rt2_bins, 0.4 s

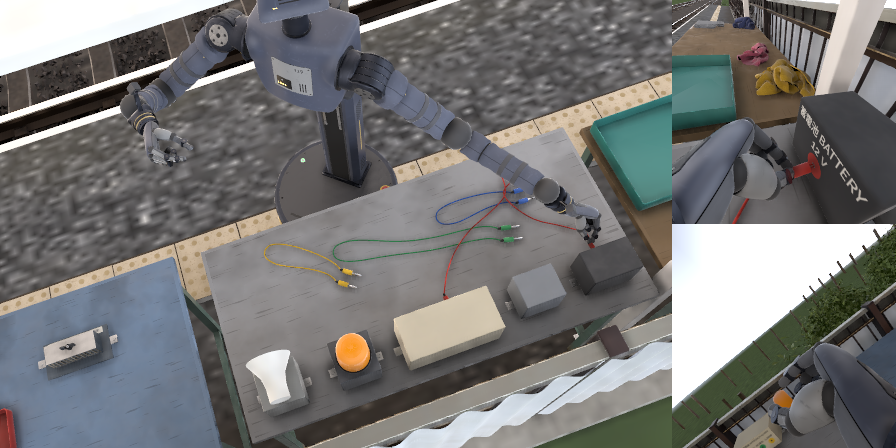R 498 -106 483, -11 99 -12, 97 13 20, 13, tips 15 27 125, 15 66 125, 6 44 74, -10 40 66, -22 39 60. L 137 955 53, 48 44 -76, 67 -74 0, 0, tips 15 -44 123, 16 -53 124, 6 -44 71, -10 -40 63, -21 -39 57. Base. Camera 1071 718 1930, -34 -24 -91, -41 91 -9

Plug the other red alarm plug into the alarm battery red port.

0 128 128 128 128 128 128 221 128 128 128 128 128 128 128 128 128 128 128 128 128 128 128 99 102 144 128 128 128 224 126 151 133 125 107 133 128 128 130 128 128 130 128 128 129 128 128 128
